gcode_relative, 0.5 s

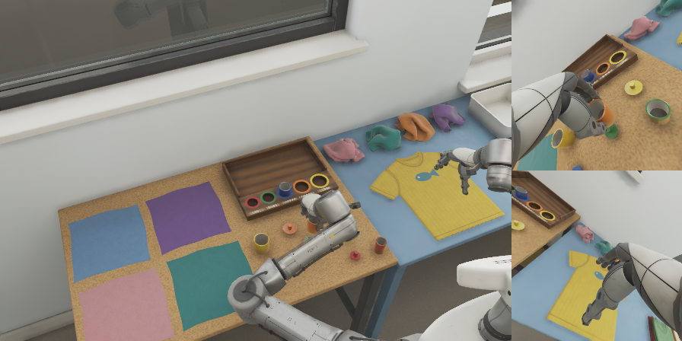R 549 -330 207, 0 0 -100, 100 0 0, 104, tips 9 -10 133, 25 112 135, 7 113 135, -11 113 131. L 638 105 98, -1 1 -100, -100 0 1, 41, tips 14 -22 134, 26 -79 135, 7 -79 135, -11 -47 60. Base. Camera -161 619 1338, 64 -25 -73, -38 -93 -2

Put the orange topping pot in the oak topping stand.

T1 G91 G1 X0.2 Y-0.3 Z-0.2
T2 G91 G1 X89.9 Y-24.0 Z0.1 A0.0 B0.0 C0.0 S26.2
